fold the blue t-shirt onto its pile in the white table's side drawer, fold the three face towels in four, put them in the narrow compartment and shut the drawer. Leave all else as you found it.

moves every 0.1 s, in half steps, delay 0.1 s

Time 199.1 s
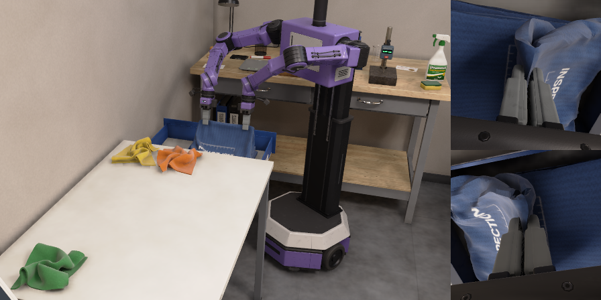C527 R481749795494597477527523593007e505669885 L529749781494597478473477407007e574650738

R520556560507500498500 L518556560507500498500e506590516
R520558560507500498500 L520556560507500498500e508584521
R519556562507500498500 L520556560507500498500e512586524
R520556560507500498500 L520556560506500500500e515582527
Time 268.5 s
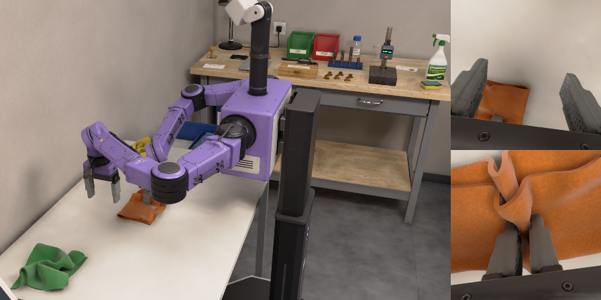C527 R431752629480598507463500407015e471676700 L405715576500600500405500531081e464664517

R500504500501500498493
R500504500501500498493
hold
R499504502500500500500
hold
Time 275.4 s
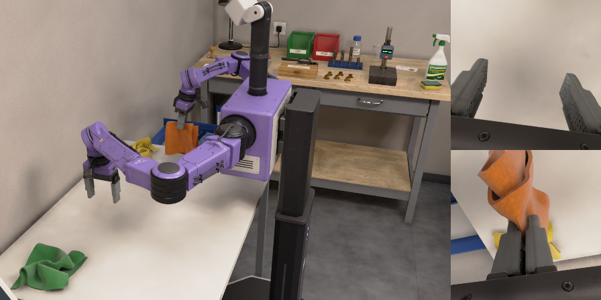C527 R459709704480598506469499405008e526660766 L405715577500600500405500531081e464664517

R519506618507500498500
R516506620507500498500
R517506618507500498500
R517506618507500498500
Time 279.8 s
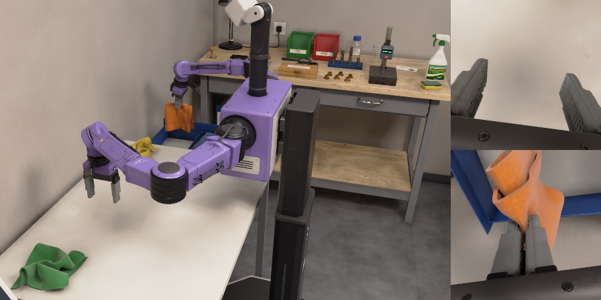C527 R445728800485596522470517406008e535666767 L405715577500600500405500531081e464664517

hold
hold
hold
hold
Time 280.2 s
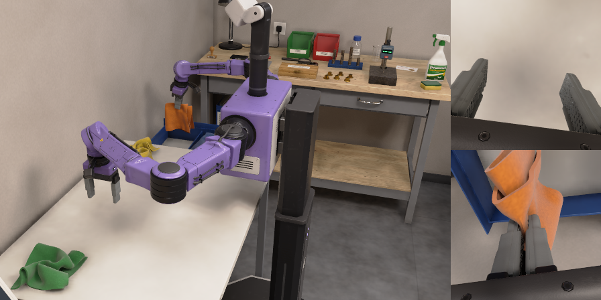C527 R445728800485596522470517406008e535666767 L405715577500600500405500531081e464664517

hold
R504518520502500499500
R506538542
R509556561504500499500
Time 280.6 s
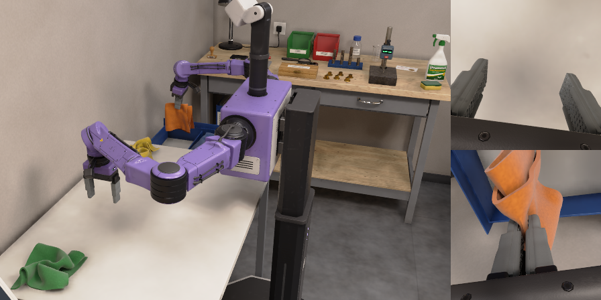C527 R446729801485596522470517406008e534667767 L405715576500600500405500531081e464664517

R511564568504500499500
R510564570506500500500
R512564570e470528495
R512562572506500500500
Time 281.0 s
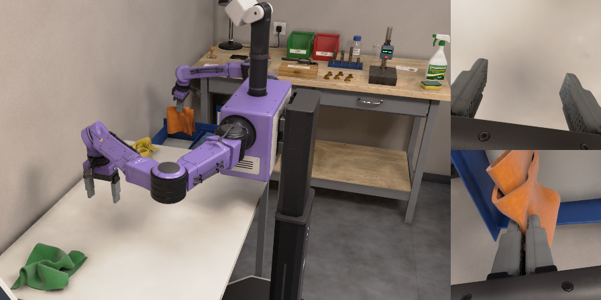C527 R447737810486596523470518406008e531669767 L405715577500600500405500531081e464664517

R511564568
R508562550504500499500
R505558531
R502554513
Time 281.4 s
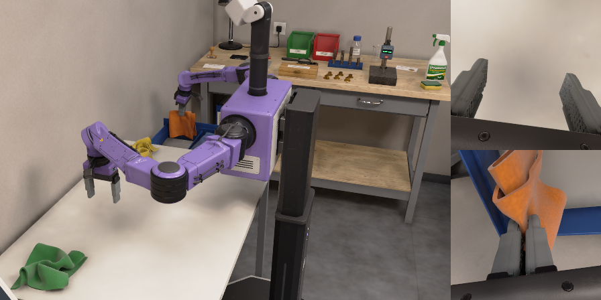C527 R448747820486596524470519407008e526673765 L405715577500600500405500531081e464663517

R501552504
R500550500
R501550498502500499500
R497548491507500498500
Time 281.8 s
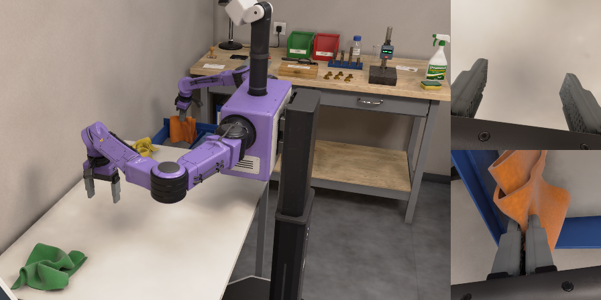C527 R449755821486596525470520407008e523676764 L405715576500600500405500531081e464663517

R495546482511500497500
R491542474516500494500
R490540470518498495500e497514497
R488538469518498495500
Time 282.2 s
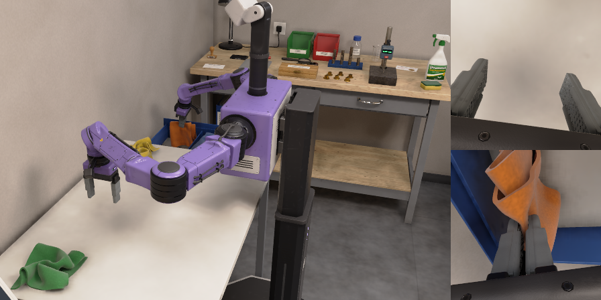C527 R448762819488595529470524408008e521678763 L405715577500600500405500531081e464663517

R489540467518500495500
R488542463519500493500
R486542456521500494500
R483542451523500492500
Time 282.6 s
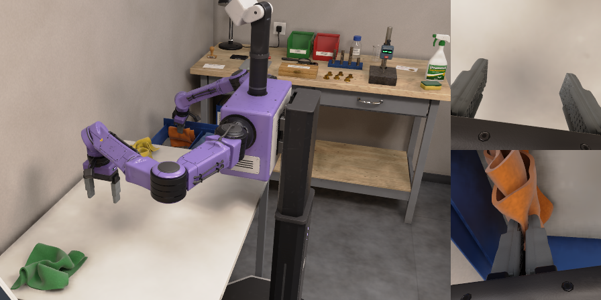C527 R446769814491592538471534411008e519681762 L405715577500600500405500531081e464663517

R482542449523500494500
R482542449523500492500
R482542449521500494500
R483540447516500494500e471526479
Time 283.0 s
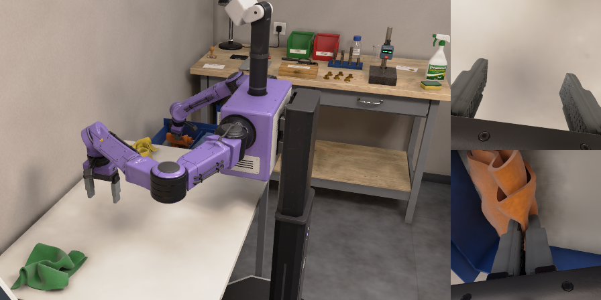C527 R443776806494587548473545415008e515683759 L405715577500600500405500531081e464663517

R483534447
R483530445
R484526449
R489520461
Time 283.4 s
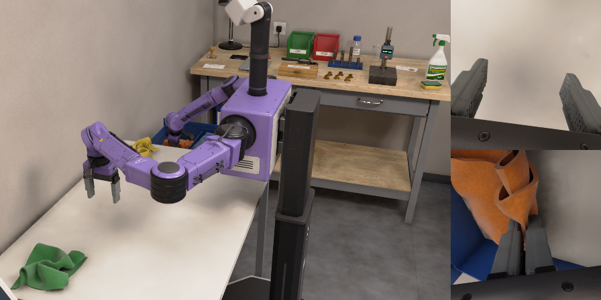C527 R441781798495585553473550418008e511687757 L405715577500600500405500531081e464663517

hold
hold
hold
hold
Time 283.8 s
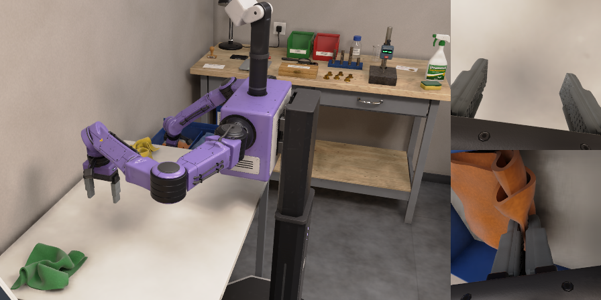C527 R440783794495585553473550418008e510687756 L405715577500600500405500531081e464663517

hold
hold
hold
R498498501
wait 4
R496502486493500502500
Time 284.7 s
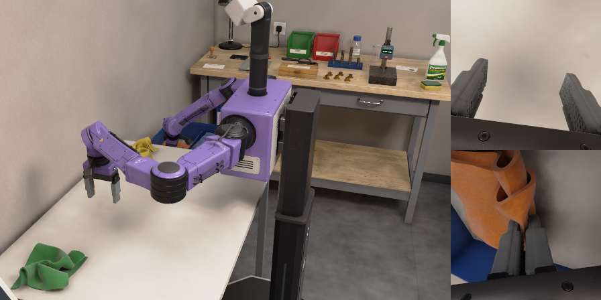C527 R439783794495585553473550418008e510687756 L405715577500600500405500531081e464663517

R492504472486500504500
R487506461479500506500
R487506454477500508500
R486506456475500507500
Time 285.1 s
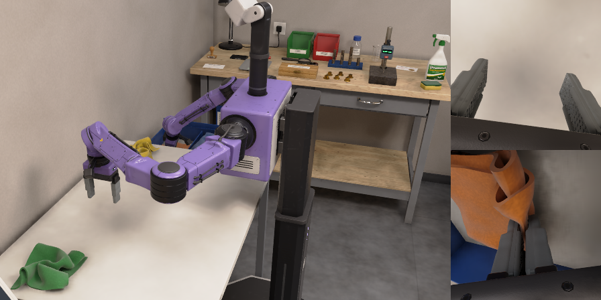C527 R438784790493588547472544414008e510687756 L405715577500600500405500531081e464663517

R488506457474500509500
R487506459474500509500e513504504
R489506461474500509500
R492504472
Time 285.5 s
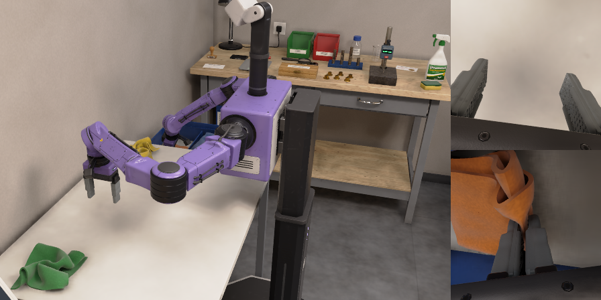C527 R436784784490593536471531410008e511686757 L405715576500600500405500531081e464663517

R494502484486500504500
hold
hold
hold
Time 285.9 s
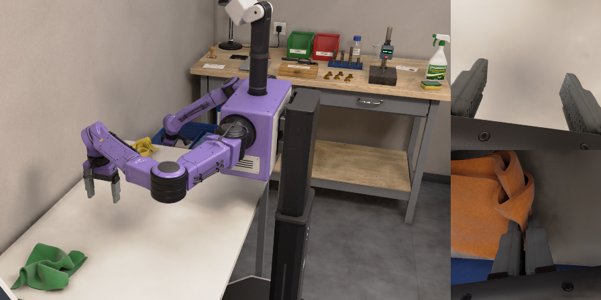C527 R435785781488595529470524408008e512687757 L405715576500600500405500531081e464663517

hold
R500500500498500501510
R499500498498500501521
R499498498496500501500
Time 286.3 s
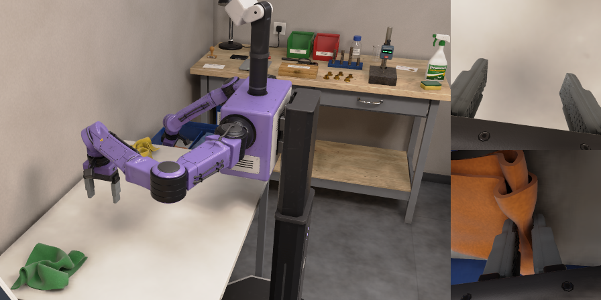C527 R435785781487595528470524408029e512687757 L405715576500600500405500531081e464663517

R499498498496500501515
R499498498496500501500
R499496496495500503500
R497494489491500503500
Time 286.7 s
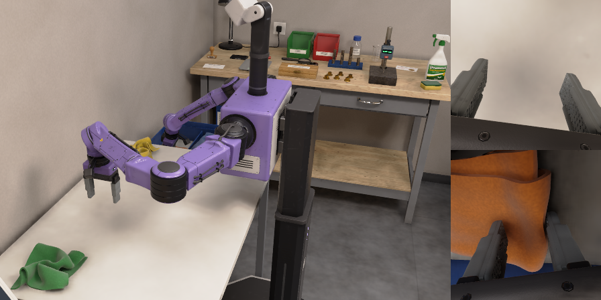C527 R435785780487596526470521407044e512687757 L405715576500600500405500531081e464663517

R494490479486500506500
R491486474481500507500
R492480472479500506503
R494462479482500505500
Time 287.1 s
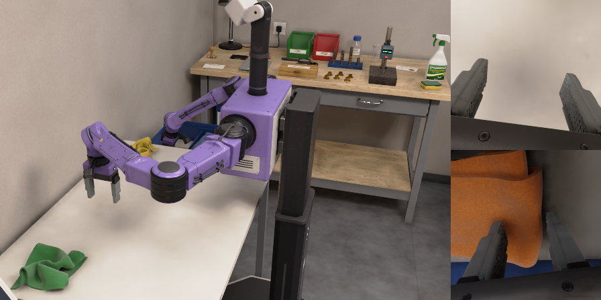C527 R434783777484597518469513406047e514686758 L405715577500600500405500531081e464663517

R498442491484500504500
R501426502486500504500
R503418505488500505503e533470522
R504416507489500503500e536472519
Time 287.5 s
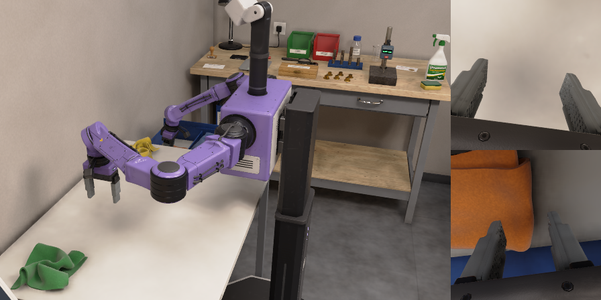C527 R434773776482598511469505405050e518682761 L405715576500600500405500531081e464663517

R504414507489500503506
R514408510491500495500
R526404512491500489506
R534398512493500483500
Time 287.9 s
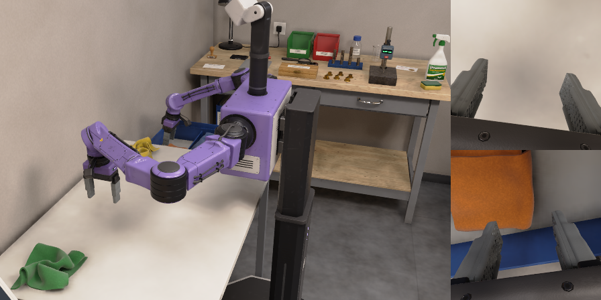C527 R435762778481598507469500405062e522678763 L405715577500600500405500531081e464663517

R542396515492500479506
R542394515492500479500
R542394513492500477506e513470506
R544394513492500477500
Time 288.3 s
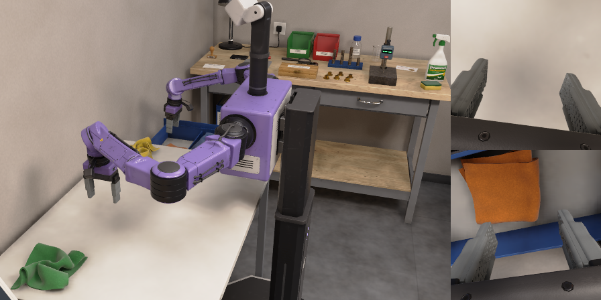C527 R441744780492600502469500405074e527671766 L405715577500600500405500531081e464663517

R544396513492500477506
R543394515492500477500
R542400515494500477500
R530424511
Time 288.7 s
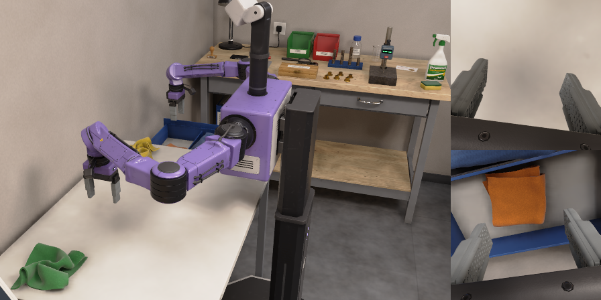C527 R448728782503600498469499405080e528666766 L405715577500600500405500531081e464663517

R519456506497500489500
hold
hold
hold
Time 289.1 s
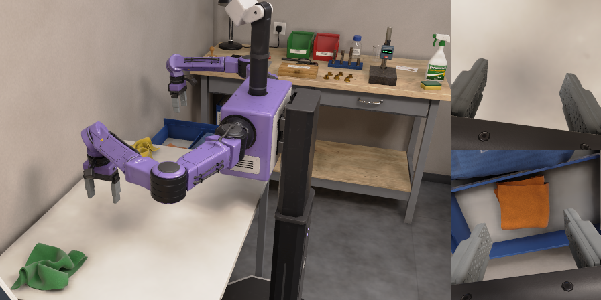C527 R450722783508600497469500405080e528664766 L405715577500600500405500531081e464663517

hold
R491500487499484502497 L508502542500498500496
R481500471498470506500 L514506586500496500493e455502530
R473502458496456507495 L521510625500496500500e435502551
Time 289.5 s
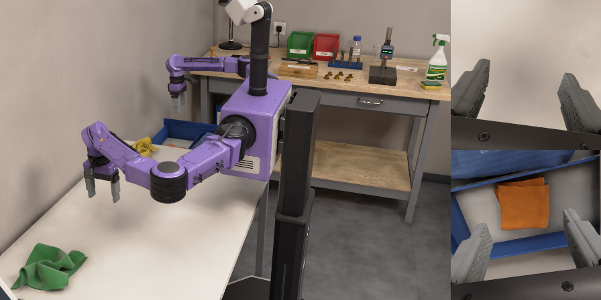C527 R450722782508600497472500404077e528664766 L405715578500600500405500530074e464663517

R470504455496452507493 L523512640500494500497e427500562
R470504453496450507500 L525510645500494500500e424500571
R470502453496450507497 L525510645500492500496e423498583
R469500451498450508500 L526510643e424498592
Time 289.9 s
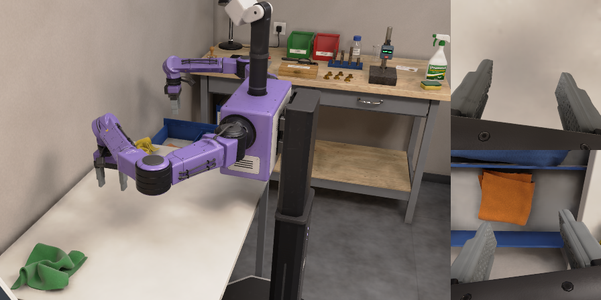C527 R445723774505600497500497400067e526665766 L409717602500600499404500527067e450663529

R469502451496450507496e487514496 L526510643502494501497e428498600
R469502451496450507500 L525510645502494501500e435496604
R471504452496450507497 L527510646502492501497e441494612
R471502452495450509500 L525510645502492501500e446494617
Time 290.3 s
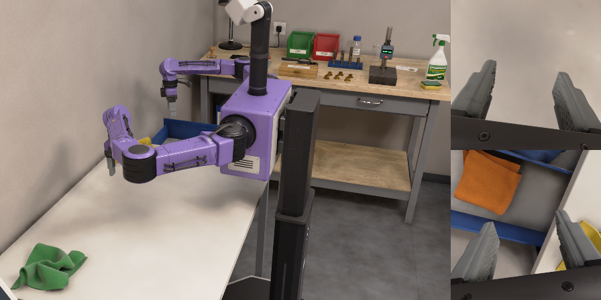C527 R440723767502600496526495404060e523667765 L413719624500600499403500523061e440663545

R471502452497450510497 L525510645502492501497e455496622
R471500452495450509500 L525510645502494501500e463500625
R469502449498450508497 L525510645502494501496e472502629
R469500451496450507500 L525510645502494501500e481502632
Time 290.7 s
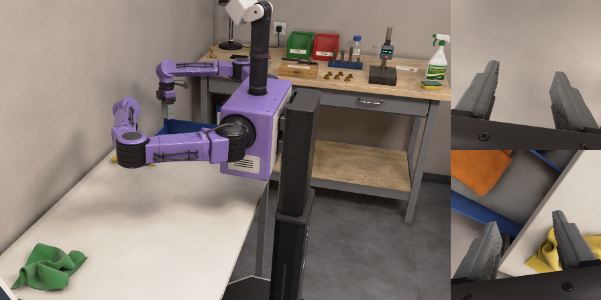C527 R436724760499600494548495412054e521667764 L416720643500600499402500520054e434662559

R471502452496450507496 L525510645502494501497e491502635
R471502452495450509500 L525510645502494501500e500504638
R471502452495450509497 L525510645501492502497e511502643
R471500452497450510500 L525510645e522506642
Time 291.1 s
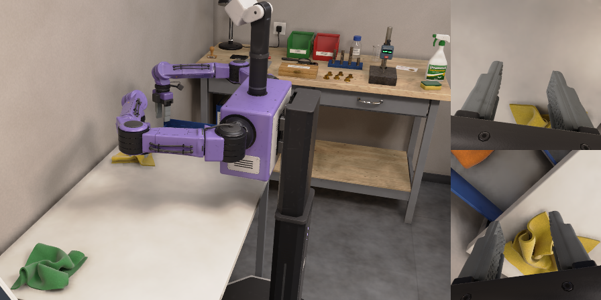C527 R431724752497600491572496431047e517669763 L420722668501600500401501516048e432662585

R471502450498450508497 L523510645501492502497e534508644
R471502452498450508500 L523508645502494501500e547514643
R473502452496452507500 L523508638502494501500e558514641
R479500465496464505500 L518506601502496501500
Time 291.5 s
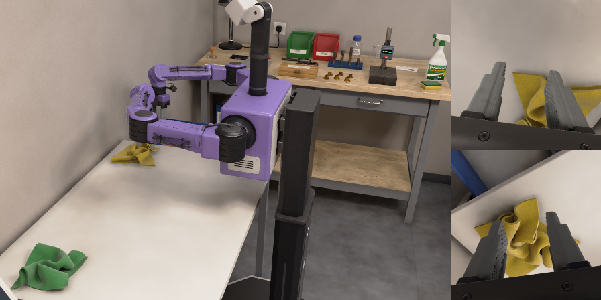C527 R427724746495599489586498449044e514670762 L423723687500600499401500513045e436663602

L511504560
hold
hold
hold
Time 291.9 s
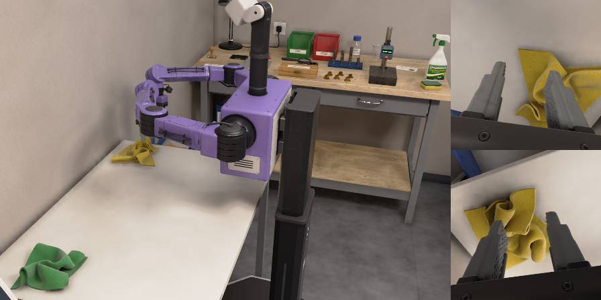C527 R425724742495599487592499460044e511671760 L425724697500600500401500512045e442665616

hold
R497524495502494501496 L496526507500490500496
R496548486504486499491 L494552513500480500493
R494572479505480497500 L490576518500470500500
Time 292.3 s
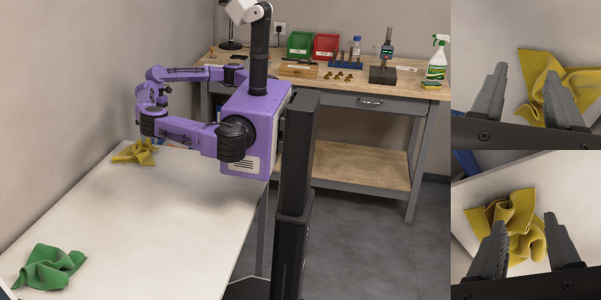C527 R425726742495599488593500462035e511672760 L425727698500600500400500508038e443666616

R492580477507478498496 L488584519500466500497
R494582477507478498500 L489586522500466500500e531546534
R494580477506480500500 L492584521502468501500
R494568484504484499500 L493570517502476501500
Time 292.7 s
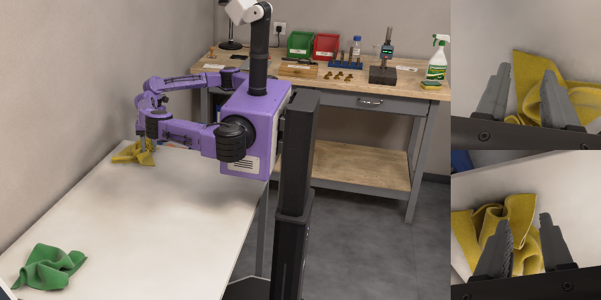C527 R424739738498600491596499473031e508676758 L423740701501600500400501491035e447672622

R494554492 L495554511
R492542498e491524489 L493542508
R494538500 L496536507
R494538500 L496532507
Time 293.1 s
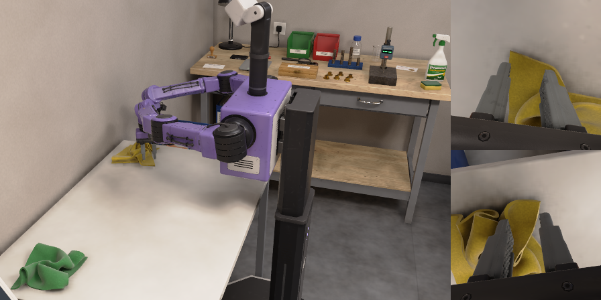C527 R423746737499600491597499477031e506678756 L422747703501600500401501485035e450676625

R493536502 L498532506
R496532501 L497528503
R495526503 L498526501
R498522501 L498522499
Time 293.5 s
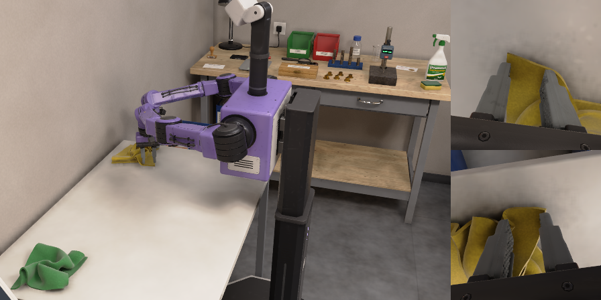C527 R422752737499600491597499477031e504682755 L422752704501600500401501485035e454679628

R498520501 L500520500
hold
hold
hold
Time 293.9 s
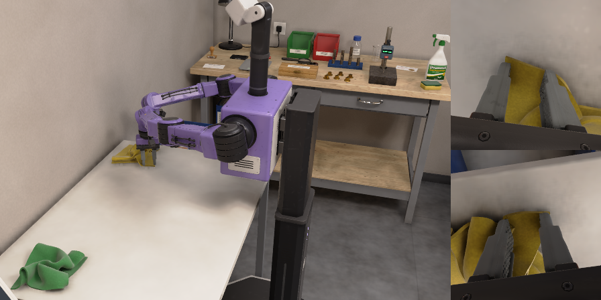C527 R422753737498600492597500477031e504682754 L422754704500600501401500485035e455680629

hold
R498508501501500498493 L500506500498500499490
L500506500498500499490
hold
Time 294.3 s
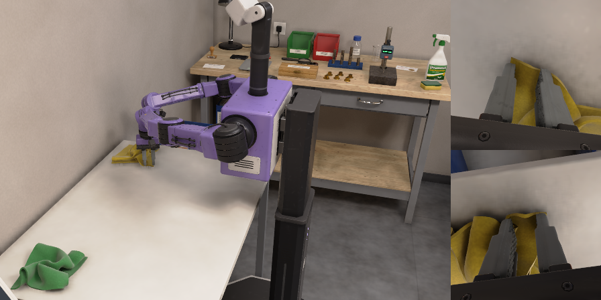C527 R422753737498600492597500477024e504682754 L422754704500600500401500484025e455680629

R500508500 L500506500500500500504
hold
R500508500498500499496 L498506501500500500492
hold
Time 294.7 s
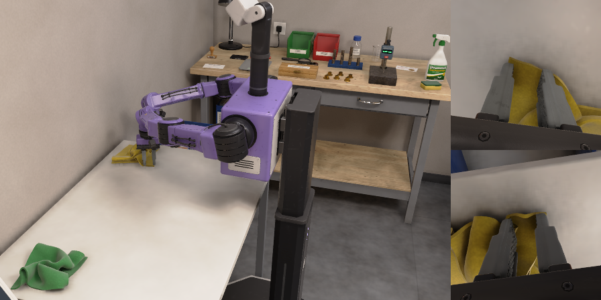C527 R421753737498600492597500477020e504682754 L422754704499600500401499484021e455680629

hold
hold
R500510500501500498500
R500510500501500498494 L500506500501500498495
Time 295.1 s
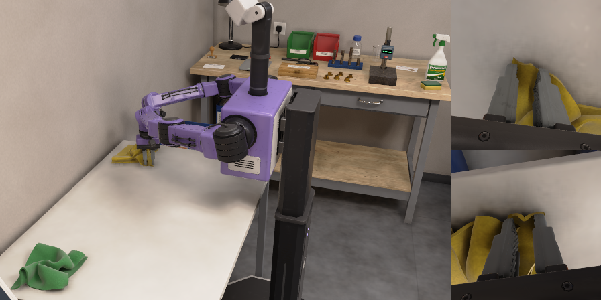C527 R421753737497600491597501477020e504682754 L422754704499600500401499485021e455680629

hold
R502508501501500498495 L500506500501500498494
L500506500498500499500
hold
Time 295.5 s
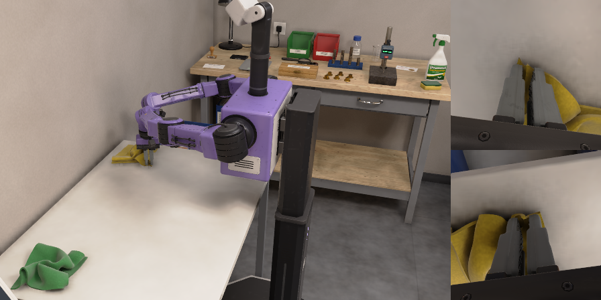C527 R421753737497600492597501477010e504682754 L422754704500600501401500484011e455680629

R502510501499500498497 L500508500498500499497
R502510501499500498497 L500508500500500500497
hold
hold
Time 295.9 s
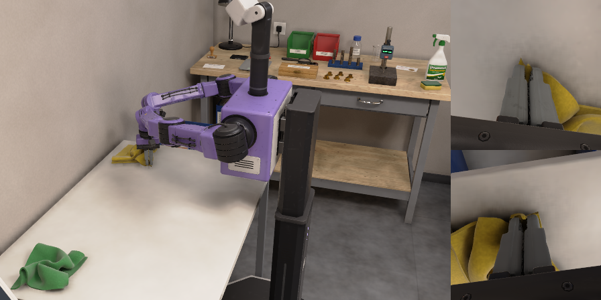C527 R422753737498600492597500477006e504682754 L422754704499600500401499484006e455680629

hold
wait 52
R504498499 L503496497
R509486498 L505484491
R513474500 L508474488
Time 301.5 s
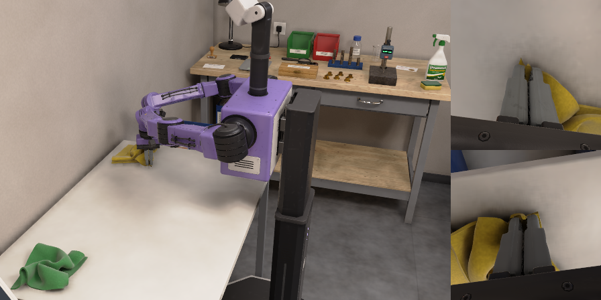C527 R422753737498600492597500477006e504682754 L422753703499600500401499484006e454679628

R513466498 L507464485e466482469
R516460496 L511460484499500498495e473482473
R516456494e516488511 L511456483e472482469
R523448486 L512448472500506500500
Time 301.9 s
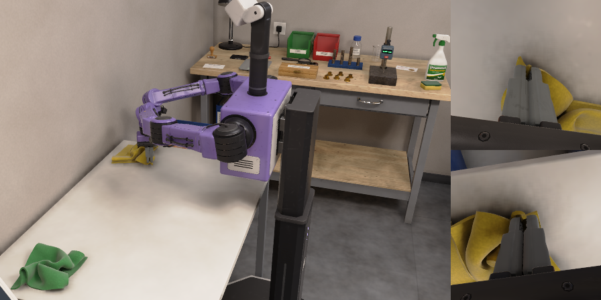C527 R424747737498600492597500477005e507679757 L424748701500600500401500484004e449676623

R532438476500502500500 L514438460500512500500
R539426468 L517428451500518500500
R544420463 L521422444500520500500
R545418461500502500500 L524420442499522498500e461454430
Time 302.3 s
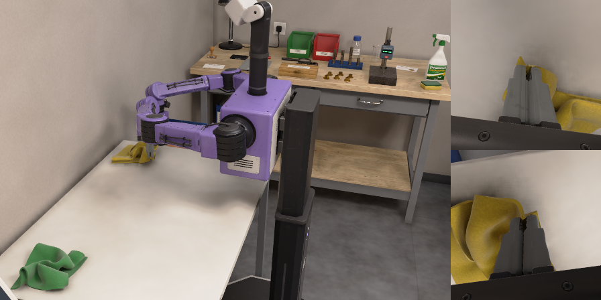C527 R429737733498600492597500476005e511675760 L426738695499600501400499491004e441670613

R544420463 L522420442498522499500e465458435
R544420463499504498500e525474514 L521420444498522499500
R545420461499504498500e522472511 L520420441498522499500
R544420451 L521420429498522499500
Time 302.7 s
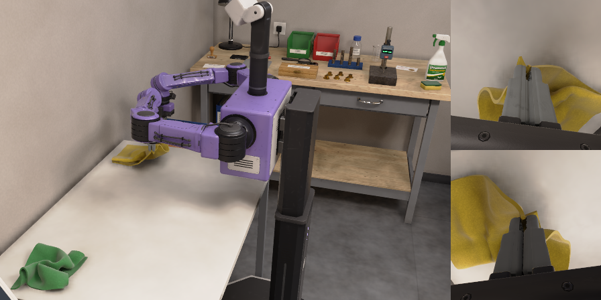C527 R436725728498600492597500475005e516670762 L429726687499600501400499502004e436663603

R544420438500504500500 L521418416499520498500
R540418429 L522418406499520498500e483452405
R539418424500504500500 L521418402499520498500e488456402
R540418422 L520418399498520499500e494458402
